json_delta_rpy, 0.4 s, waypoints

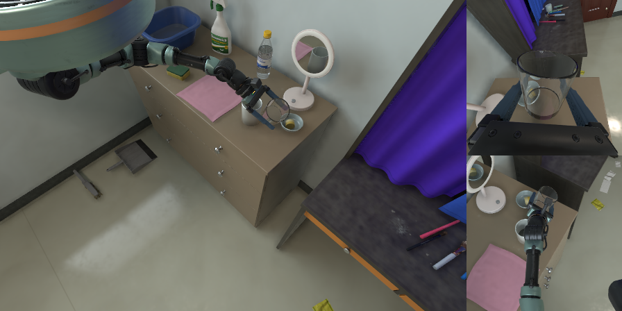R 562 -340 124, 31 -76 -57, -93 -10 -37, 74. Camera 47 -649 783, 37 39 -84, 72 -70 -1

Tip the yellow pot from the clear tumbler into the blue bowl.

{"arm": {"position": {"x": -71.3, "y": -10.2, "z": -8.9}, "rotation": {"roll": -14.0, "pitch": 10.0, "yaw": -1.6}, "grip": 0.80}}
